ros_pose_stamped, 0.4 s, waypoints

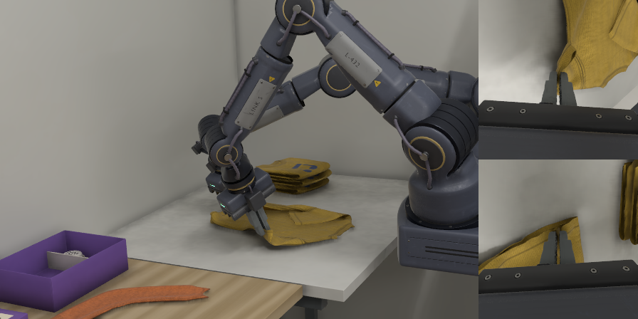R 631 -51 804, 4 -50 -86, -24 -84 48, 4. L 449 173 826, -10 -44 -89, -50 -75 43, 4. Base. Camera -308 1589 1362, 48 -85 -23, -87 -48 -5
right_pose: {position: {x: 0.6306, y: -0.0513, z: 0.8038}, orientation: {x: 0.959, y: -0.111, z: 0.049, w: 0.257}}
right_gripper: {position: 0.0042}
left_pose: {position: {x: 0.4492, y: 0.1729, z: 0.8262}, orientation: {x: 0.935, y: -0.264, z: 0.011, w: 0.235}}
left_gripper: {position: 0.0038}
base: {forward: 0.0000, left: 0.0000, turn_left: 0.000}

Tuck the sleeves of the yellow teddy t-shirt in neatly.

right_pose: {position: {x: 0.6299, y: -0.0560, z: 0.8065}, orientation: {x: 0.959, y: -0.111, z: 0.050, w: 0.258}}
right_gripper: {position: 0.0193}
left_pose: {position: {x: 0.4491, y: 0.1728, z: 0.8262}, orientation: {x: 0.935, y: -0.264, z: 0.011, w: 0.234}}
left_gripper: {position: 0.0053}
